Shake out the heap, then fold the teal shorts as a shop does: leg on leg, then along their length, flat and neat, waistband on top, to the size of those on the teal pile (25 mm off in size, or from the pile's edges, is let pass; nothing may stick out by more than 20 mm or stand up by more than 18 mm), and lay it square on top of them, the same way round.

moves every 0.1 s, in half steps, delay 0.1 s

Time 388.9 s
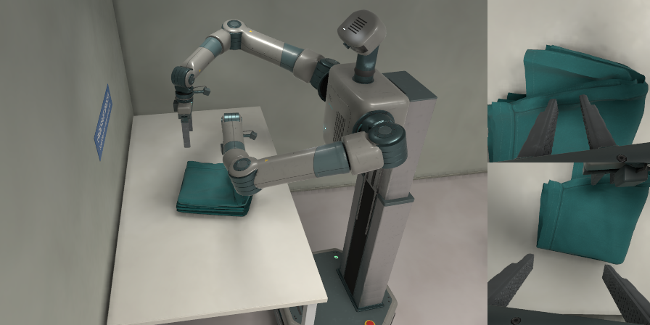C537 R445738610499600499502499400118e493657678 L489779594500600499522500402035e504709510

R524452578502494499510e543488554 L501524497
R524452578502494499500e544490553 L502524499
R524456574e544490549 L502524499
R517468552500496500500e532496535 L504520498
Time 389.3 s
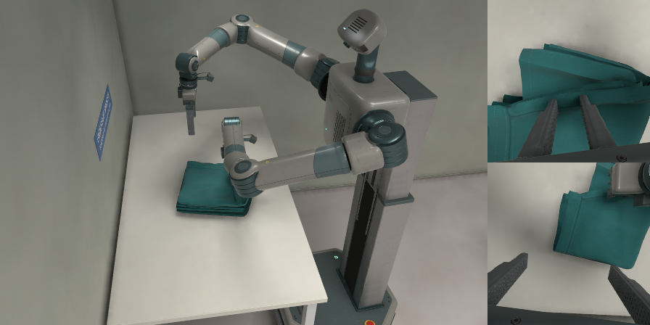C537 R449729625499600500506500400128e503654691 L489784594500600500522500402035e505712510

L504516498
R505492509 L504512498
L501512497
R504496498502500499500 L501510497
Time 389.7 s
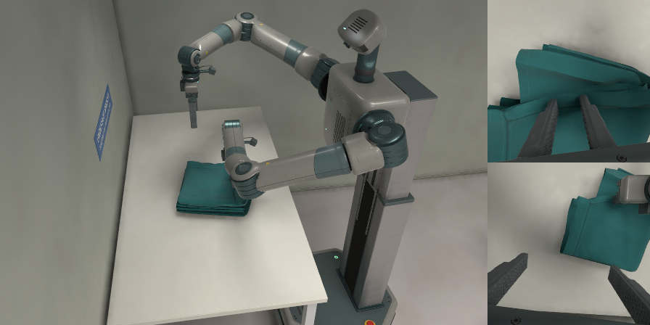C537 R450727628499600499507499400128e506654693 L490786594500600500522500402035e506713510

L502510499
L502508499
hold
hold
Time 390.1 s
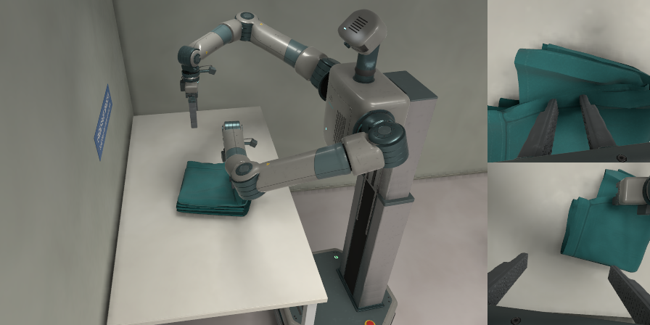C537 R450727628500600500507500400128e505654693 L490787594499600500522500402035e506714511

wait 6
L501504497
L501494497
L501484497
L502476499
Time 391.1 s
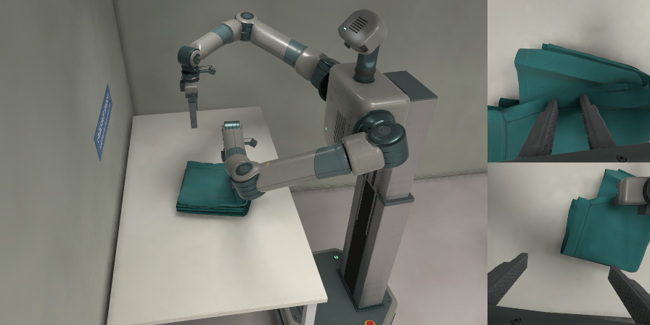C537 R450727628500600500507500400128e505654693 L489787594500600500522500402035e506714511

L504470498
L504466498
L504464498e492476502
L504466498
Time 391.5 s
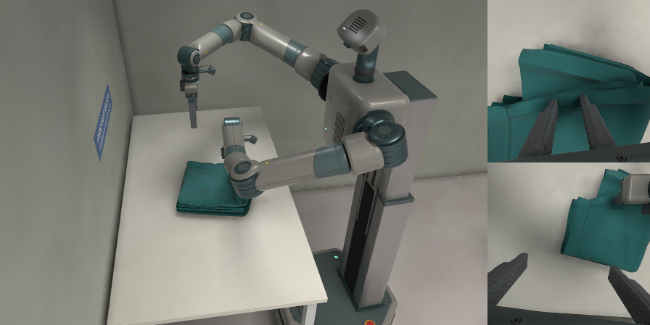C537 R450727628500600500507500400128e505654693 L489783594499600500522500402035e505712510

L505468502
L521476509500510500500
L538486520500522500500
L555494527500532500500
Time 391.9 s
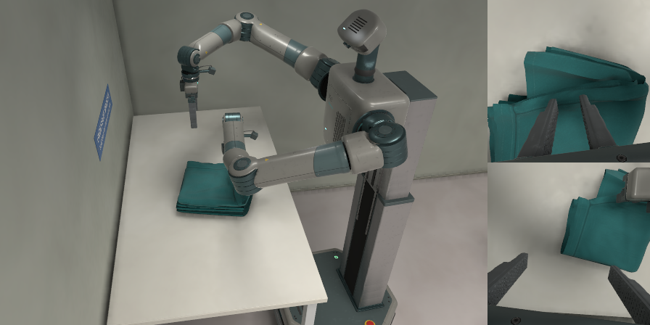C537 R450727628500600500507500400128e505654693 L491778594499600500519500402035e504708510

L562496531500534500500
L562498531500536500500
L558500528499534498500
L543510520499524498500
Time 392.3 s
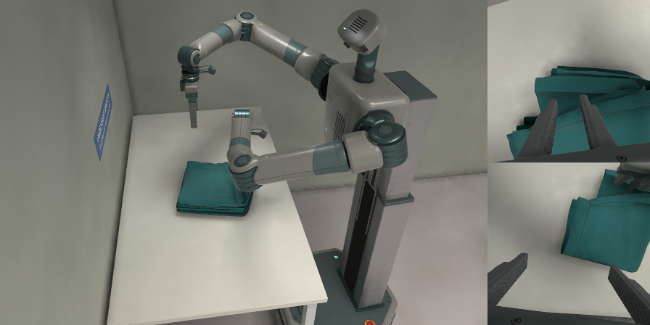C537 R450727628500600500507500400128e505654693 L500778600499600500500500400035e505708514

L524520512
L511526503
L504530498
L502532499
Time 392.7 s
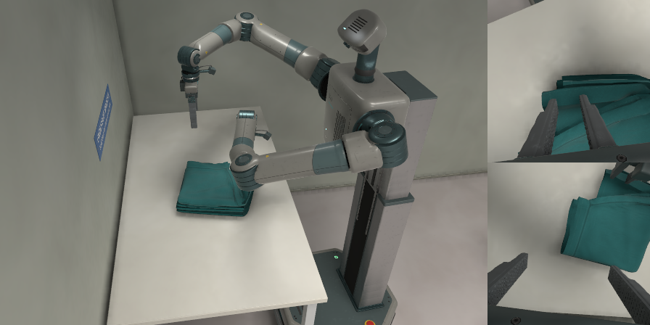C537 R450727628500600500507500400128e505654693 L504781602500600499492499400035e506710517

L502532499
L502524499
L502518499e503504501
L502514499
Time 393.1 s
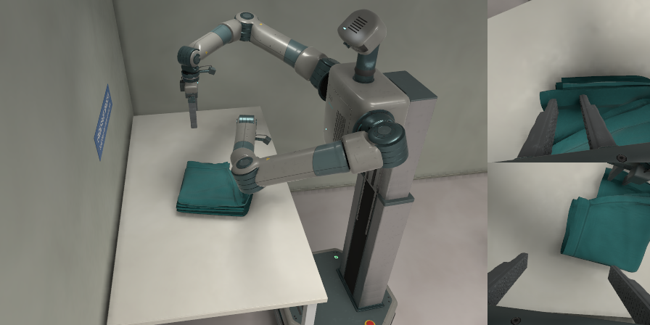C537 R450727628500600500507500400128e505654693 L504786602500600499492499400035e507713518

L504512498
L504512498
L502510499
hold
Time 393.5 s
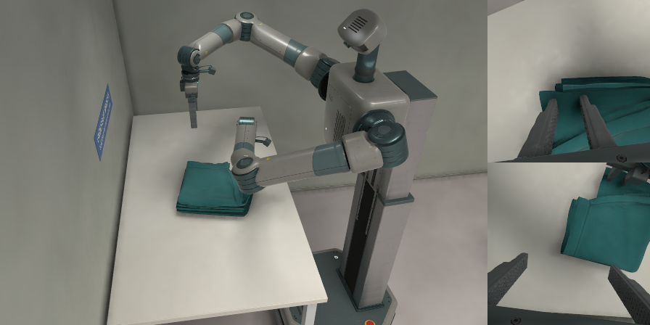C537 R450727628500600500507500400128e505653693 L504788602500600499492499400035e507713518

L504506498
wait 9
L504496498
L504486498
L502476499
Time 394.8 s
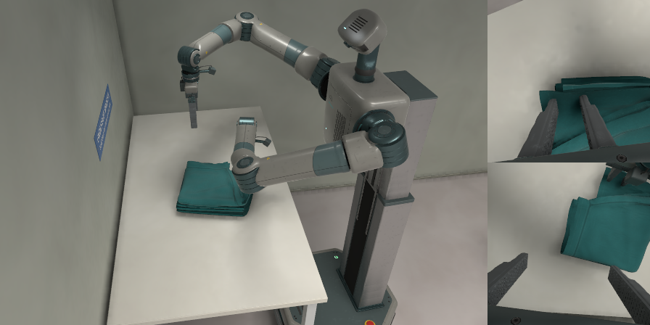C537 R450727628500600500507500400128e505653693 L504788602500600499492499400035e507713518

L502470499
L502466499
L504466498
L503466496
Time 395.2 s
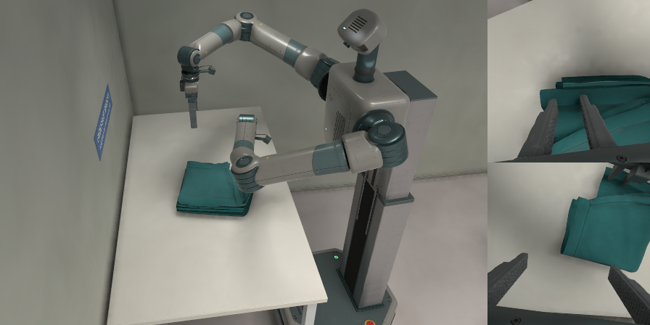C537 R450727628500600500507500400128e505653693 L504785602500600499492499400035e506712517

L502464495500500500518
L495444482
L490420469500498500533
L484400457500496500500e479442461
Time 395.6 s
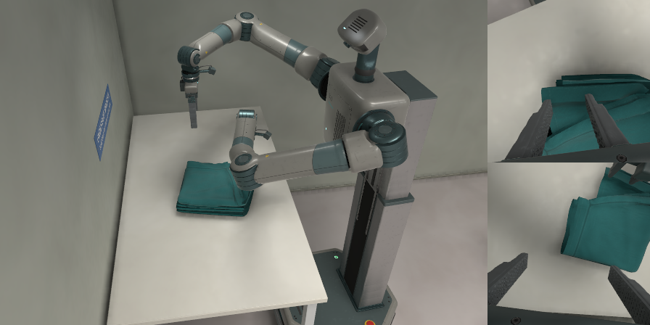C537 R450727628500600500507500400128e505653693 L504778601500600499492499400053e505709517

L483394452500494500518e479436457
L483392450
L484396454500496500500
R502498499 L490424464
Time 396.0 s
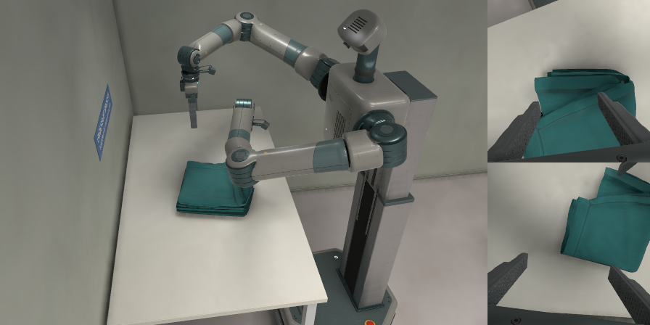C537 R450727628500600500507500400128e505654693 L501762594500600500495500400090e502699509

L496458480500498500500
hold
hold
hold
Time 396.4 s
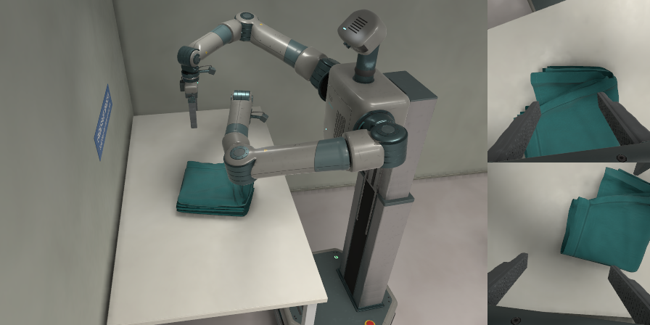C537 R450727628500600500507500400128e505654693 L499753590500600500496500400090e501694506

hold
R521492509 L511480465500496500505
R539486522500498500500 L519462433500494500511
R554480533500496500500 L525448407500492500500e498458412
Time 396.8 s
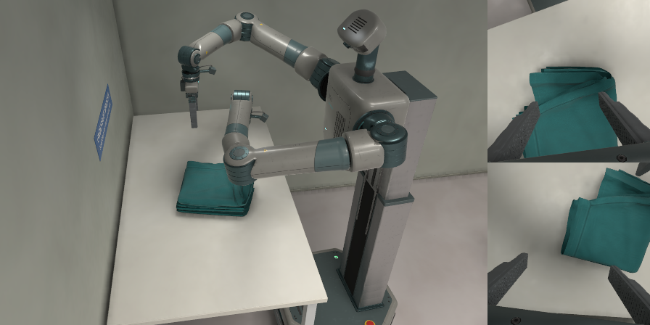C537 R451727629500600500507500400128e506654693 L499751587500600500497500400101e501693505

R559480534 L528444399500492500505e500434402
R560480536500496500500 L528442396500492500500
R560482536500496500500 L528442396499492498506
R558482537 L527442397499492498500
